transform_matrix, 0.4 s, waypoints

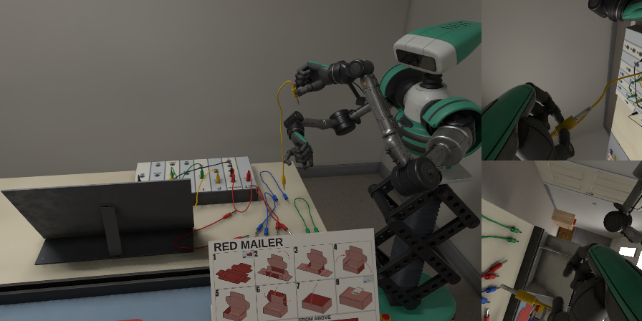R 516 72 182, 57 70 -43, -77 64 2, 18, tips 17 24 107, 17 70 108, 6 43 74, -10 40 66, -21 39 59. L 552 152 496, 90 0 -44, 0 100 0, 2, tips 19 -34 107, 18 -57 109, 7 -45 63, -10 -43 56, -22 -42 50. Base. Camera 766 1375 924, -4 -88 -48, -100 4 0
right matrix: -0.290 -0.770 0.569 0.516 -0.324 0.638 0.699 0.072 -0.901 0.018 -0.434 0.182; gripper: 0.018; thumb: 0.017 0.024 0.107; index: 0.017 0.070 0.108; middle: 0.006 0.043 0.074; ring: -0.010 0.040 0.066; little: -0.021 0.039 0.059
left matrix: -0.435 -0.004 0.900 0.552 -0.003 1.000 0.003 0.152 -0.900 -0.002 -0.435 0.496; gripper: 0.002; thumb: 0.019 -0.034 0.107; index: 0.018 -0.057 0.109; middle: 0.007 -0.045 0.063; ring: -0.010 -0.043 0.056; little: -0.022 -0.042 0.050
base: 0.000 0.000 0.000

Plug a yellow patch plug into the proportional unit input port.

right matrix: -0.290 -0.770 0.569 0.516 -0.324 0.638 0.698 0.072 -0.901 0.018 -0.434 0.182; index: 0.016 0.070 0.108
left matrix: -0.435 -0.004 0.901 0.552 -0.003 1.000 0.003 0.152 -0.901 -0.002 -0.435 0.496; gripper: 0.000; thumb: 0.020 -0.052 0.096; index: 0.022 -0.040 0.097; ring: -0.010 -0.042 0.056
